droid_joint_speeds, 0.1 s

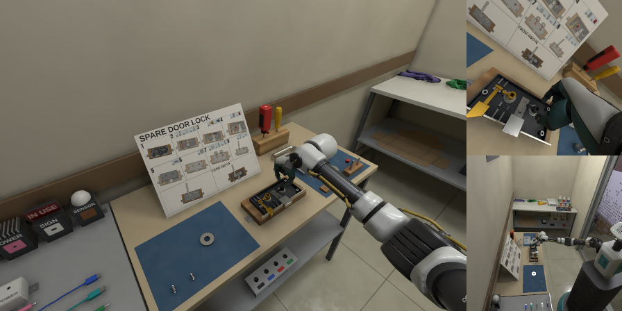R joints 24 52 70 49 -62 0, 491 -624 876, -2 1 -100, 96 -27 -2, 14, tips 15 26 124, 15 67 125, 6 43 74, -10 40 66, -21 40 59. Torso joints 338. Base. Camera 234 -66 1452, 52 -59 -61, -76 -65 -3

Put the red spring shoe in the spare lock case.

[0.03, 0.09, 0.10, 0.05, -0.12, 0.06, 0.85, 0.000, 0.000, 0.000, 0.000, 0.000, 0.000, 0.000, 0.000, 0.000, 0.000, 0.000, 0.000, -0.002, -0.010, 0.011, 0.000, 0.000, 0.000, 0.00]
